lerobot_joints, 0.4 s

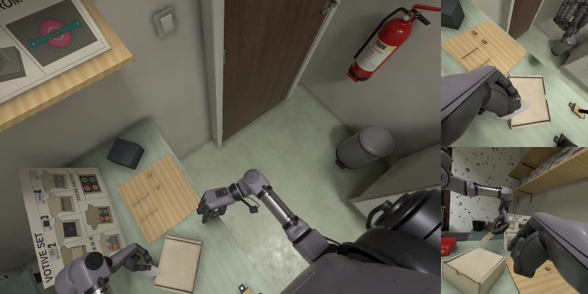R joints -19 -3 102 77 -78 -64, 264 -6 198, -17 73 -66, 54 63 55, 0, tips 21 44 81, 20 47 124, 5 43 74, -11 40 67, -27 38 60. L joints -7 12 102 43 -105 -8, 260 233 175, -75 -22 -63, -63 52 57, 0, tips 15 -41 124, 21 -53 125, 5 -53 124, -12 -43 56, -28 -40 51. Torso joints 703. Base. Camera 205 -34 990, 29 -22 -93, -60 -80 0
{"right_j1.pos": -18.9, "right_j2.pos": -2.9, "right_j3.pos": 102.1, "right_j4.pos": 77.0, "right_j5.pos": -78.4, "right_j6.pos": -63.7, "right_grip.pos": 0, "right_thumb_x.pos": 20.8, "right_thumb_y.pos": 43.9, "right_thumb_z.pos": 80.6, "right_index_x.pos": 20.4, "right_index_y.pos": 46.8, "right_index_z.pos": 124.4, "right_middle_x.pos": 5.0, "right_middle_y.pos": 43.4, "right_middle_z.pos": 74.4, "right_ring_x.pos": -11.3, "right_ring_y.pos": 39.7, "right_ring_z.pos": 66.6, "right_little_x.pos": -27.1, "right_little_y.pos": 37.7, "right_little_z.pos": 59.9, "left_j1.pos": -7.4, "left_j2.pos": 12.3, "left_j3.pos": 101.8, "left_j4.pos": 43.5, "left_j5.pos": -104.7, "left_j6.pos": -7.6, "left_grip.pos": 0, "left_thumb_x.pos": 14.9, "left_thumb_y.pos": -41.5, "left_thumb_z.pos": 123.6, "left_index_x.pos": 20.9, "left_index_y.pos": -52.6, "left_index_z.pos": 124.7, "left_middle_x.pos": 5.0, "left_middle_y.pos": -53.1, "left_middle_z.pos": 124.5, "left_ring_x.pos": -11.7, "left_ring_y.pos": -42.6, "left_ring_z.pos": 56.0, "left_little_x.pos": -27.7, "left_little_y.pos": -40.0, "left_little_z.pos": 50.7, "t1.pos": 702.6, "forward.pos": 0.0, "left.pos": 0.0, "turn_left.pos": 0.0}

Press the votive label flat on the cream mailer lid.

{"right_j1.pos": -18.9, "right_j2.pos": -2.8, "right_j3.pos": 102.2, "right_j4.pos": 77.1, "right_j5.pos": -78.4, "right_j6.pos": -63.7, "right_grip.pos": 0, "right_thumb_x.pos": 20.7, "right_thumb_y.pos": 44.0, "right_thumb_z.pos": 80.6, "right_index_x.pos": 20.2, "right_index_y.pos": 47.0, "right_index_z.pos": 124.7, "right_middle_x.pos": 5.0, "right_middle_y.pos": 43.2, "right_middle_z.pos": 74.7, "right_ring_x.pos": -11.1, "right_ring_y.pos": 39.7, "right_ring_z.pos": 66.5, "right_little_x.pos": -26.8, "right_little_y.pos": 37.0, "right_little_z.pos": 60.1, "left_j1.pos": -7.3, "left_j2.pos": 12.1, "left_j3.pos": 101.8, "left_j4.pos": 43.2, "left_j5.pos": -104.8, "left_j6.pos": -7.7, "left_grip.pos": 0, "left_thumb_x.pos": 15.9, "left_thumb_y.pos": -48.7, "left_thumb_z.pos": 121.3, "left_index_x.pos": 20.0, "left_index_y.pos": -46.2, "left_index_z.pos": 122.1, "left_middle_x.pos": 5.0, "left_middle_y.pos": -49.6, "left_middle_z.pos": 122.4, "left_ring_x.pos": -11.6, "left_ring_y.pos": -42.6, "left_ring_z.pos": 55.9, "left_little_x.pos": -27.3, "left_little_y.pos": -39.3, "left_little_z.pos": 51.2, "t1.pos": 702.6, "forward.pos": -27.6, "left.pos": 12.0, "turn_left.pos": 13.0}
